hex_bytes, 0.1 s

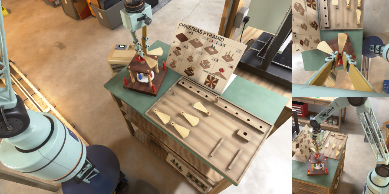R -103 641 768, -1 100 -1, -79 -1 -61, 21. Base. Camera 903, -11 81 58, 99 13 0

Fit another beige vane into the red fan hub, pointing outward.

8028047F9800800800E21800800800
